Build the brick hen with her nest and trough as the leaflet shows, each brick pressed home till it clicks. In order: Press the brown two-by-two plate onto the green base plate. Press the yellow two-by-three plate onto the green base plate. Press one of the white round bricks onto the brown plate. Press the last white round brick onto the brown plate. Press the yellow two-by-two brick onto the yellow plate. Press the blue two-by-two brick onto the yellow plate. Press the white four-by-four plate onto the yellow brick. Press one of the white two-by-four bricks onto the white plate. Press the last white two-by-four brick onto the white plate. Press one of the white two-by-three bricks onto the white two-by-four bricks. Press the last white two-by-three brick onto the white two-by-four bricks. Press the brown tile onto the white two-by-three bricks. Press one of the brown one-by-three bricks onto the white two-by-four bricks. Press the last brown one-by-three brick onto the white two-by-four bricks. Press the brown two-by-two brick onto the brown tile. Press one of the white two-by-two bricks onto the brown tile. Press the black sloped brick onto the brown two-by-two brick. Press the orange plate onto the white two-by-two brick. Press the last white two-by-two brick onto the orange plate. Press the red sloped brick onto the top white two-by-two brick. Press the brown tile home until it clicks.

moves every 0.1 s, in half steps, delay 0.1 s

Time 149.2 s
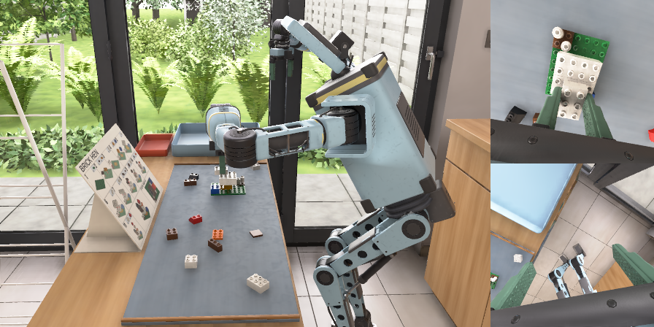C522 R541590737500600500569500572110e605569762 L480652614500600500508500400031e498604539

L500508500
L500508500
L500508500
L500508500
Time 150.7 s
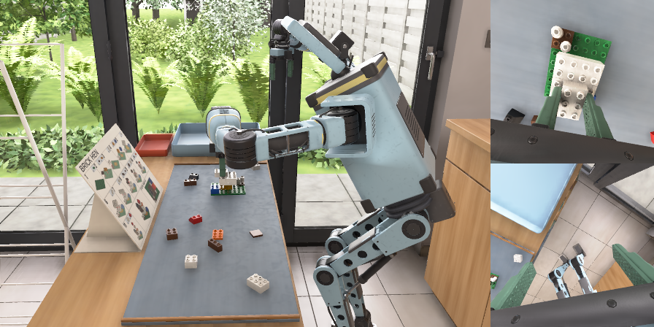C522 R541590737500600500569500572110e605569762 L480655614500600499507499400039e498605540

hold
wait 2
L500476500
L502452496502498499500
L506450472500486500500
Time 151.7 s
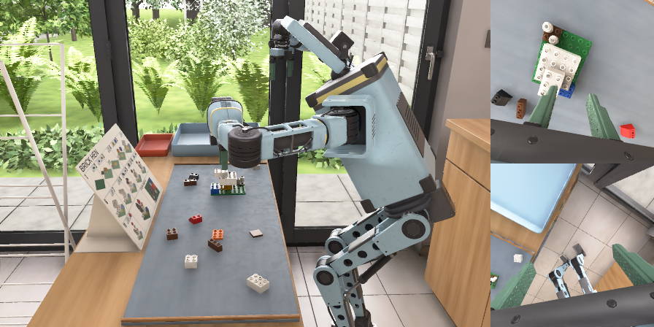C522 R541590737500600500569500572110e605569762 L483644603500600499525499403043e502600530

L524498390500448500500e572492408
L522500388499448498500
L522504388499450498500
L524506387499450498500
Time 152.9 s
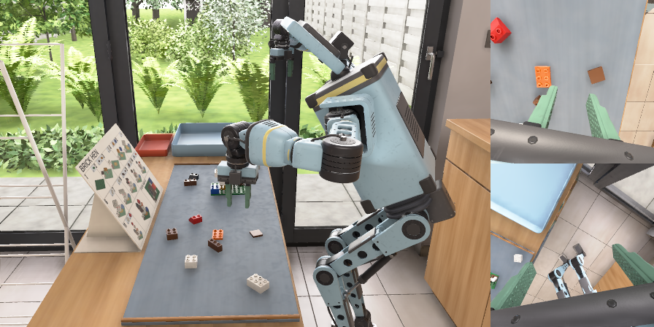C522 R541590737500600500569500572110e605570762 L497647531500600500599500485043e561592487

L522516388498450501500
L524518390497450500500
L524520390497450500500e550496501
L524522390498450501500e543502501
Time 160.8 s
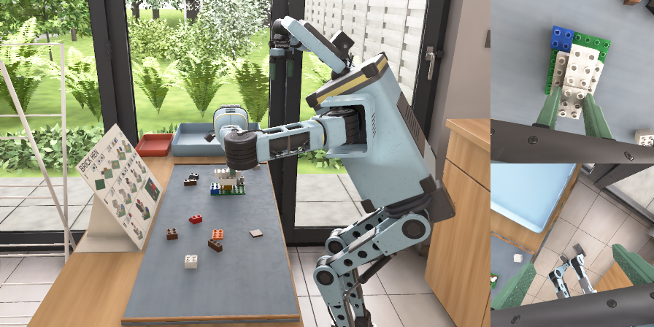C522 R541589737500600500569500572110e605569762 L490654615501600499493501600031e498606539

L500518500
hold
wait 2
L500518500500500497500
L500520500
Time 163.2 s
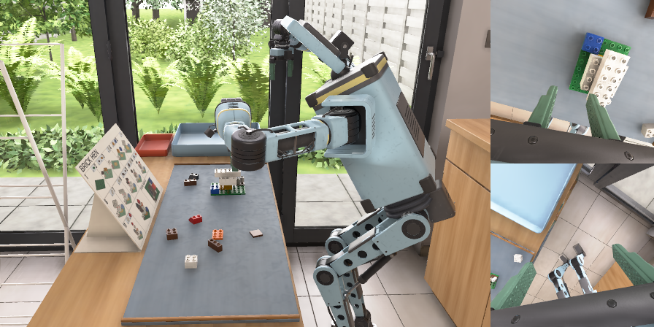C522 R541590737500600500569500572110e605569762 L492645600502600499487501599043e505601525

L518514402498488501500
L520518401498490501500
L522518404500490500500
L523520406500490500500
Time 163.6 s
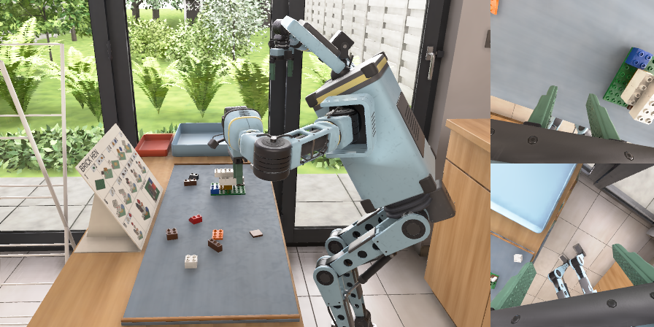C522 R541590737500600500569500572110e605569762 L496647578501600499478501598043e521600506

L525522404498490501500
L528524405500490503500
L531524405501490502500e605478458
L533526408500490500500e603480467
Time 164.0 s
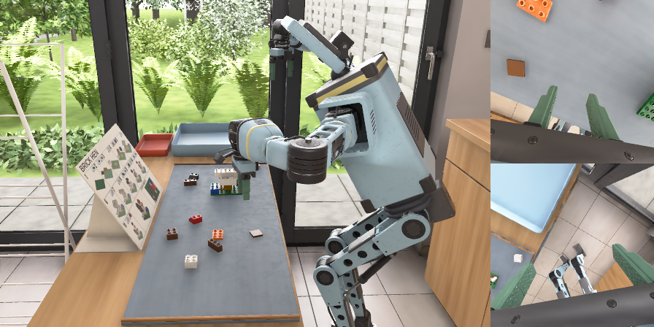C522 R541590737500600500569500572110e605569762 L501652558501600500471500596043e543596492

L531528415498490501500e596482475
L529530425498492501500e583482484
L523530443500494500500
L517528460500494500500
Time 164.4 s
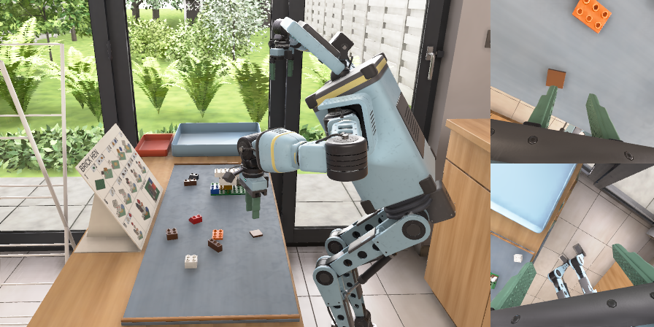C522 R541589737500600500569500572110e605570762 L508658539500600500464500593043e563591487

L508518478
L502506493
hold
hold
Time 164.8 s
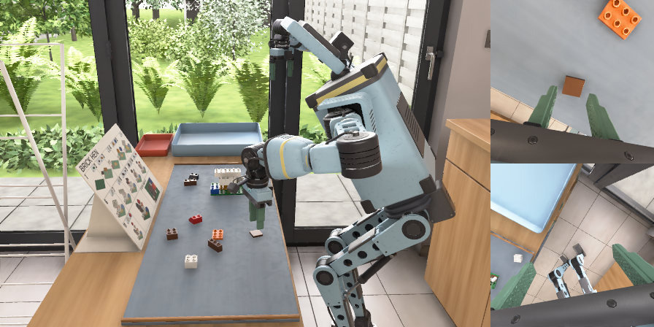C522 R541590737500600500569500572110e605570762 L510662534500600500462500592043e569590486

hold
L501516502500502500500
L500534503
L498538501500502500500
L500530500
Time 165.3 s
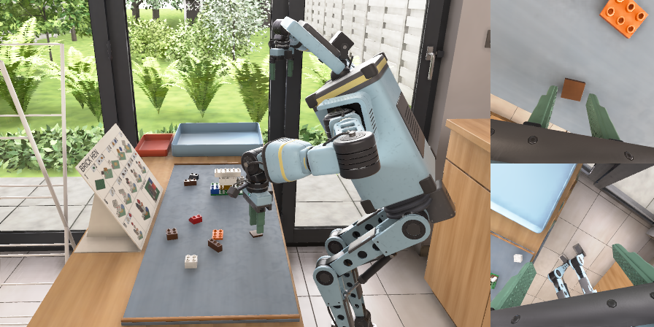C522 R541590737500600500569500572110e605570762 L510667534500600500463500593043e567590486

L501520502
L500510500
hold
hold
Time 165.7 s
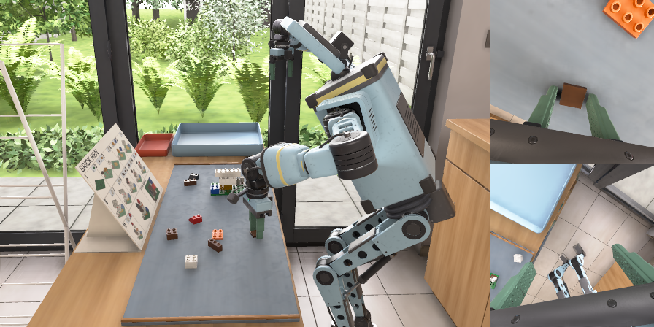C522 R541590737500600500569500572110e605570762 L510671534500600500463500593043e565590487

L500500500500500500479
hold
hold
hold
hold
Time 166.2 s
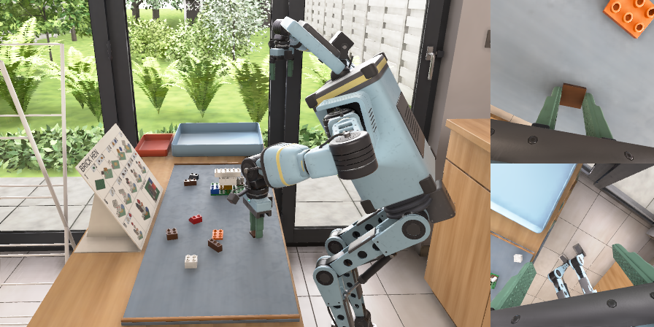C522 R541590737500600500569500572110e605570762 L510671534500600500463500593031e565590487

hold
L500478500
L498458504
L491454523500502500500
L480458545500506500500
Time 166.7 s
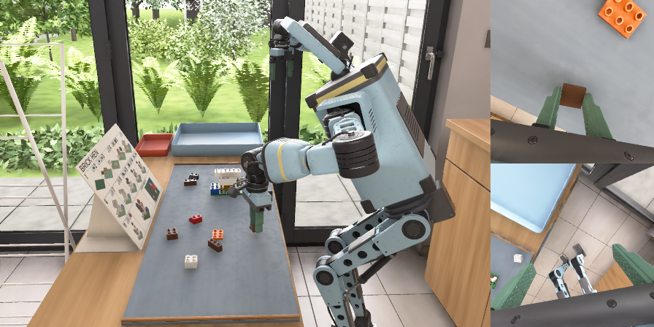C522 R541589737500600500569500572110e605570762 L510665535500600500463500593031e567589486

L471462568500508500500
L465464583500508500500
L466468590500508500500
L467470592502510499500
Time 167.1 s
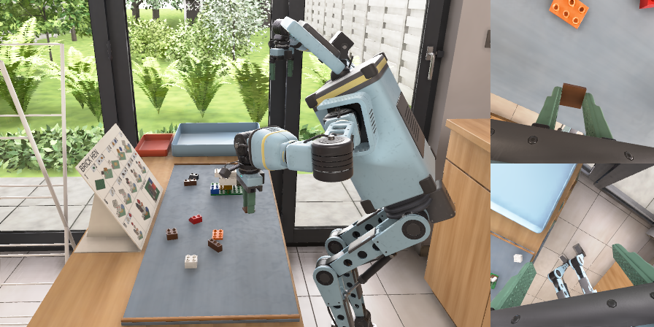C522 R541590737500600500569500572110e605570762 L504656550500600500469500595031e553593489

L468474594502510499500
L468476594500510500500e397518554
L469476595500510500500
L469476595500510500500
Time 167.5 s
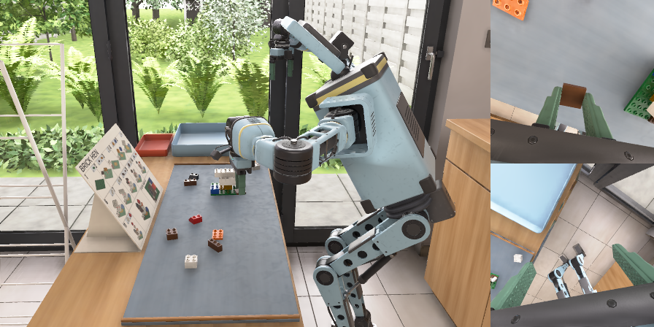C522 R541589737500600500569500572110e605569762 L497650570500600500476500597031e531599498

L474480597500510500500
L474480597501510502500
L474484597501510502500
L475488596500510500500e438498582
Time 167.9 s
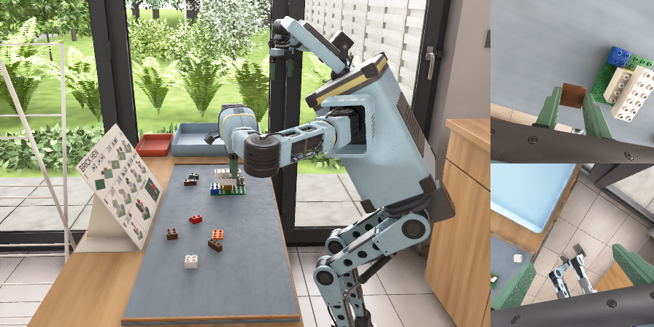C522 R541590737500600500569500572110e605569762 L491646591500600500484500599031e512601515

L476496590500510500500
L478506583501510502500
L482518564501508502500
L490522544
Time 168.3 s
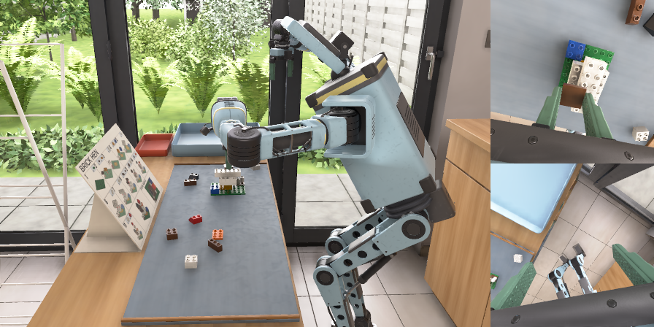C522 R541590737500600500569500572110e605569762 L486646610500600500491500600031e500601533

L495514522500502500500
hold
hold
hold
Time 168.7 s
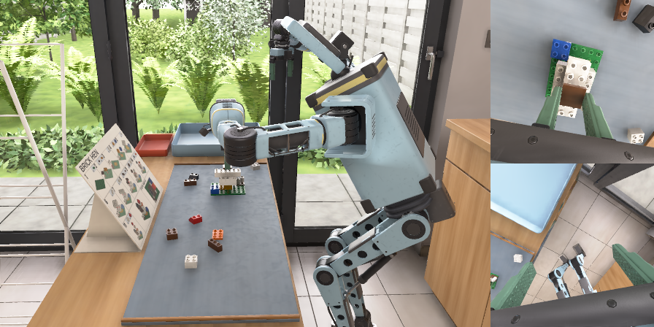C522 R541590737500600500569500572110e605569762 L485648615500600500492500600031e498603539

L500502500
hold
L500500500
hold
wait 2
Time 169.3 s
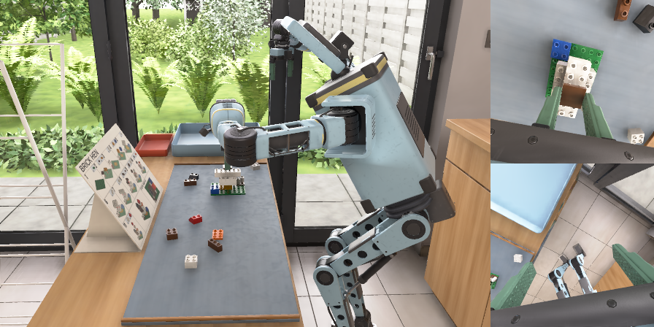C522 R541590737500600500569500572110e605569762 L485648615500600500492500600031e498603539

L500502500
L501504502498500501500
L503506500
L500506500
L499508498
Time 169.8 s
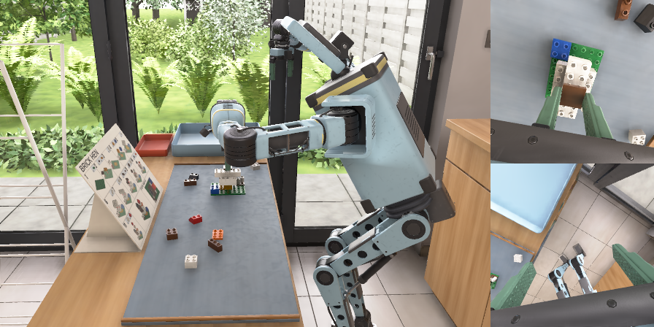C522 R541590737500600500569500572110e605569762 L485649615499600499492501600031e498603539

L500508500
L500508500
L500508500
L500510500
L500514500
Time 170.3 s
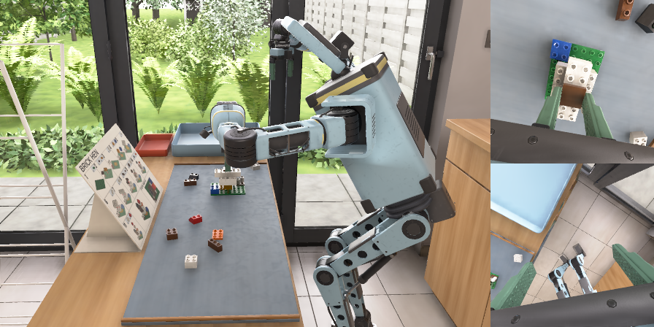C522 R541589737500600500569500572110e605569762 L485650615499600499492501600031e498604539

L500516500
L500518500
hold
hold
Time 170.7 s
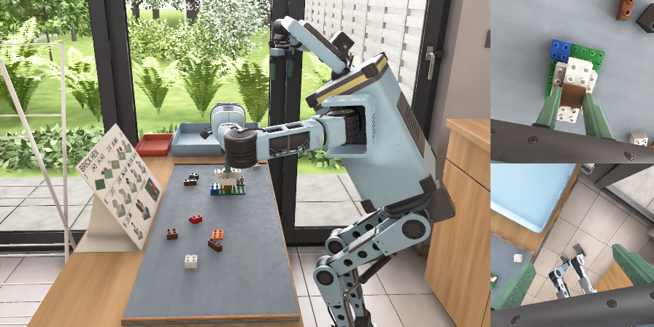C522 R541589737500600500569500572110e605569762 L485651615499600499492501600031e498604539

hold
L500508500
L502502499499500498510
L502500499499500498508
hold
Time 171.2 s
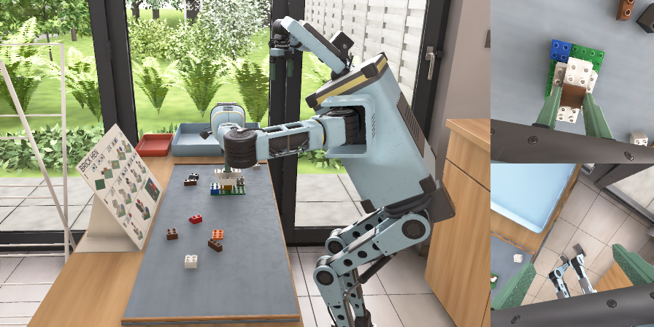C522 R541590737500600500569500572110e605569762 L485651615499600499492501600038e498604539

L500500500
hold
hold
L500478500
L496460501500504500500
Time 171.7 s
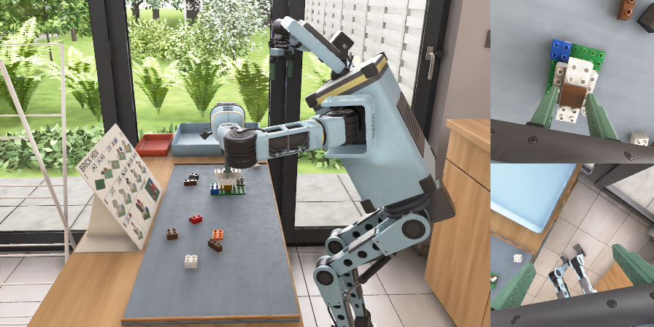C522 R541590737500600500569500572110e605569762 L485651614500600499492501600039e498604539

L484466506500518500500
L468484511500536500520e495486512
L452496514500550500500
L443502516500558500500
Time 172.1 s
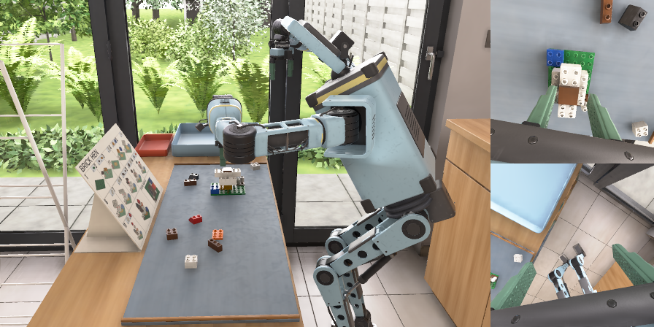C522 R541589737500600500569500572110e605569762 L480645616499600499511501599052e497601541

L443512516500562500500
L444518517501564502500
L443526516501564502500
L443532516500564500500
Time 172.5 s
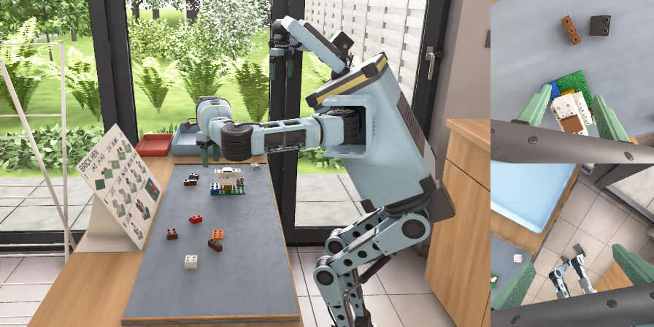C522 R541590737500600500569500572110e605569762 L468647620500600500555501584059e495602547

L443536516498562501500e492506538
L444538517501562502500e492504538
L446536516501560502500
L452536514501554502500
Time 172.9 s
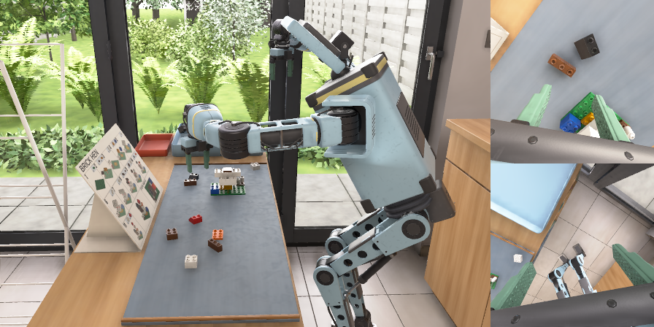C522 R541590737500600500569500572110e605569762 L456655624500600500587500550059e494604556

L460536512501544502500
L471532509498534501500
L484518506498518501500
hold
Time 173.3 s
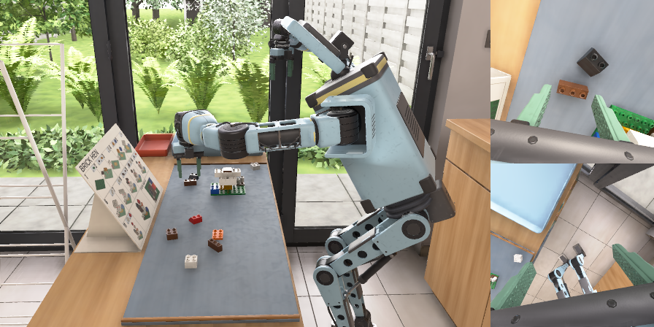C522 R541589737500600500569500572110e605569762 L448662626500600499598500522059e493607563

L500500500501500502500
hold
hold
hold
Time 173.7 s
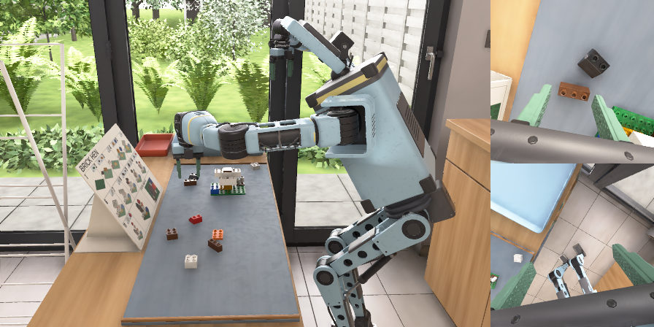C522 R541590737500600500569500572110e605569762 L448662626500600500598500521059e493607564

L503504500
L507512502
L504526502
L501532502
L500524500
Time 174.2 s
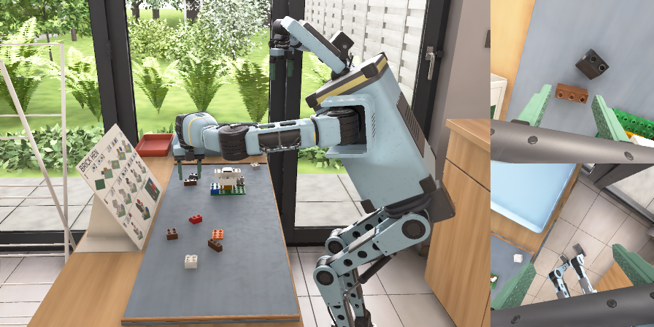C522 R541590737500600500569500572110e605569762 L449665627500600500598500521059e493608563

L500512500
L500504500
hold
L500500500500500500479
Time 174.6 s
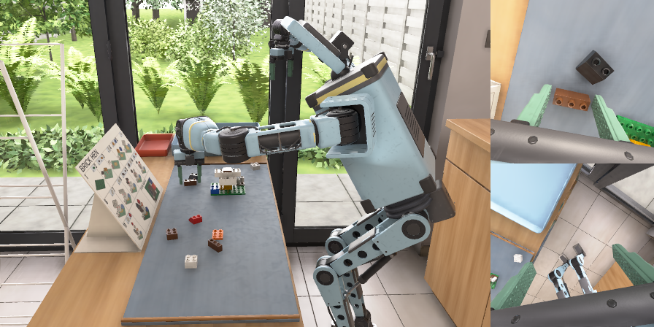C522 R541590737500600500569500572110e605569762 L449669627500600500598500521059e493610564

hold
hold
hold
hold
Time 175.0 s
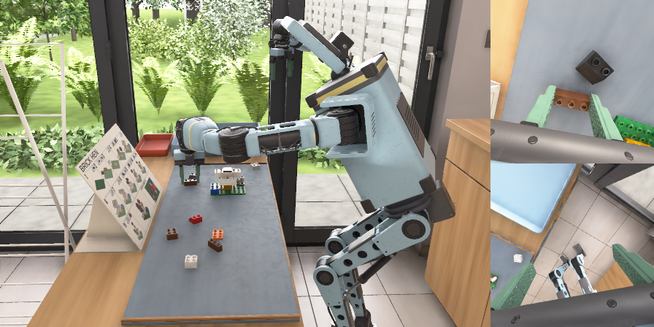C522 R541590737500600500569500572110e605569762 L449669627500600500598500521047e493610564

hold
L500478500
L503456500
L520448499500502500500
L543452498500504500500e500474472
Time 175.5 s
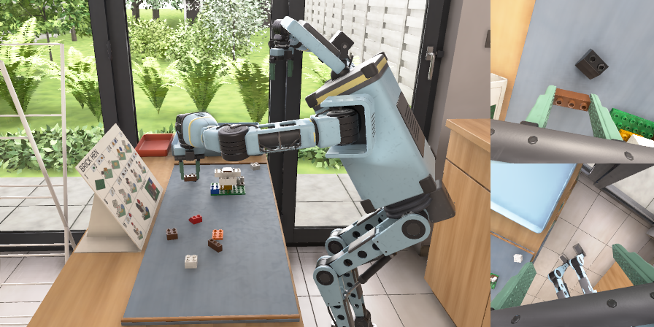C522 R541590737500600500569500572110e605569762 L449663627500600500598500521047e493608563

L561450496500506497500e502474462
L574448496500508497500e504478461
L581450495500508497500e505482462
L587452496500508497500
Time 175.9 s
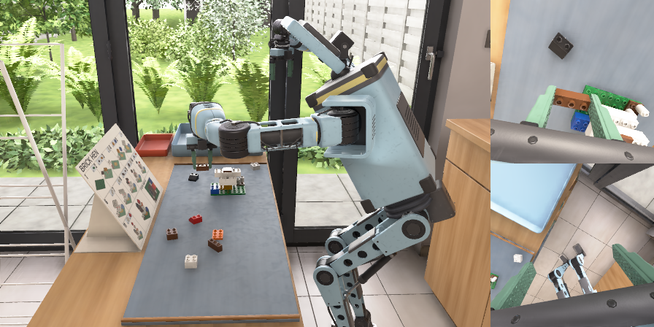C522 R541590737500600500569500572110e605569762 L463652626499600500599501516047e494603555

L590462496499510498500
L590474496499510498500
L571496496500508497500
L549514496
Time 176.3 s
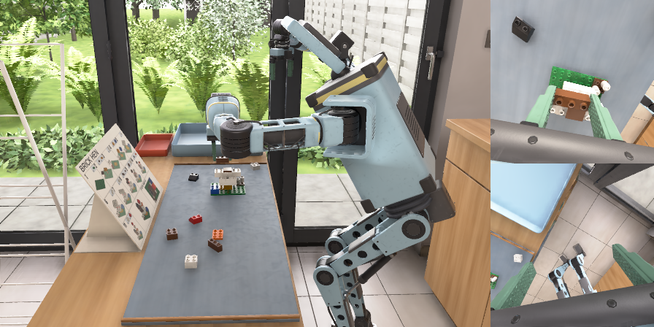C522 R541590737500600500569500572110e605569762 L482645624499600500600501509047e495600549

L524526498
L507530499500502500500
L500526500
L500518500e500500500
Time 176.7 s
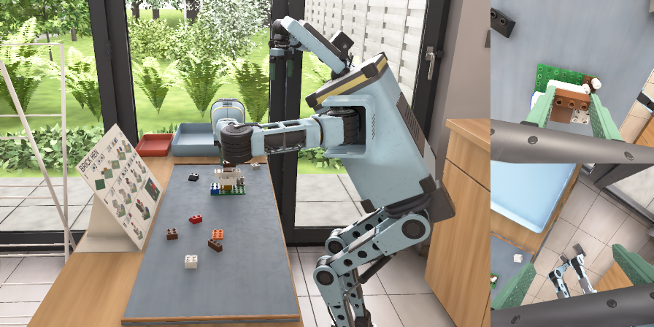C522 R541590737500600500569500572110e605569762 L487650624500600500600500508047e495603547

hold
hold
L500500500
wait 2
L499502493498500501500
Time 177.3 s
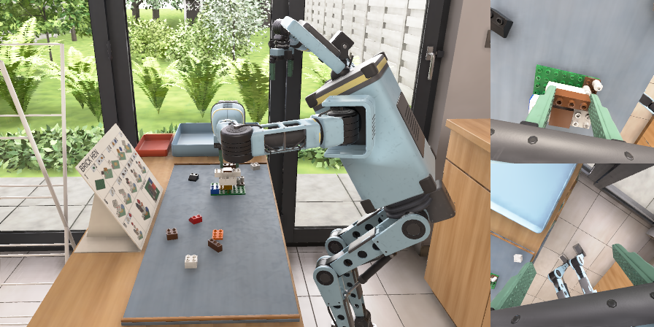C522 R541590737500600500569500572110e605569762 L486652624500600500600500507047e496603547

L500502487
L501504489498500501500
L501504494
L500506497
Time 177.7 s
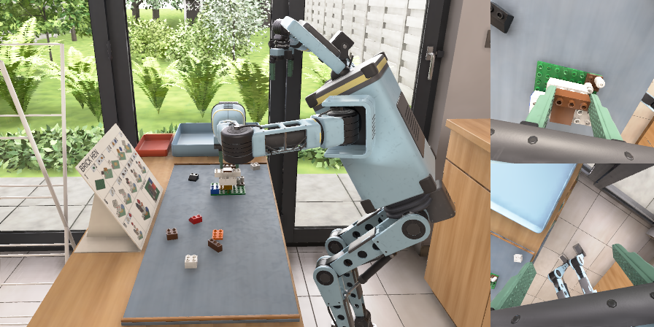C522 R541589737500600500569500572110e605569762 L486652622499600499600501507047e496603545

L500506500
L500508500
L500508500500500500504
L500508500
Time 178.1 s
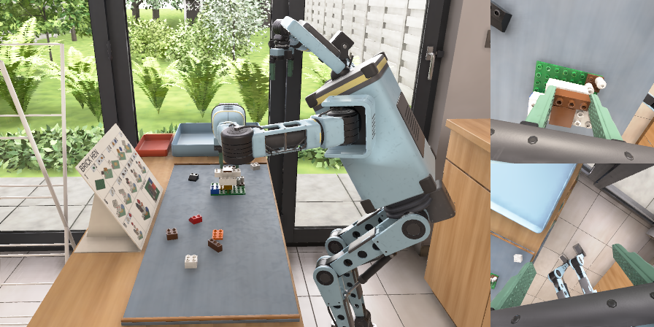C522 R541590737500600500569500572110e605569762 L486654621499600499600501507047e496604545

L500508497
L500512497
L500514497497500500500
hold
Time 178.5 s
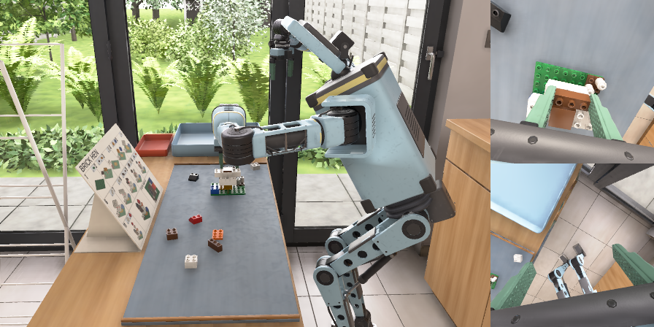C522 R541590737500600500569500572110e605569762 L486655621499600499600501507047e496604545

L500510497
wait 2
L500504497
L500502500499500498510
L500500500500500500508
